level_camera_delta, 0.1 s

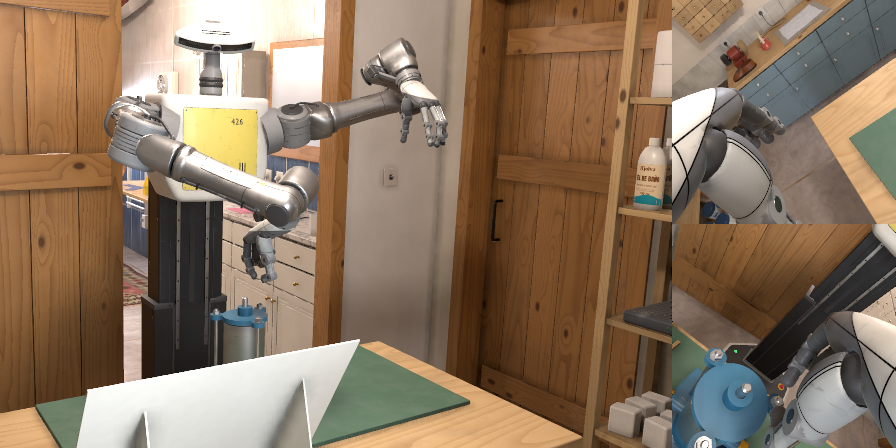R -148 370 1486, 2 100 1, -63 0 78, 11, tips 17 31 122, 18 71 124, 7 47 80, -11 43 71. L 203 73 1780, 0 100 0, -56 0 83, 104, tips 9 10 133, 25 -112 135, 7 -113 135, -11 -113 131. Base. Camera 626, 1 16 99, 100 -4 0

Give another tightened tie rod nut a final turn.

R502500478498447501499t500500500i500500500m500501500r500500500 L500500500 B500500500
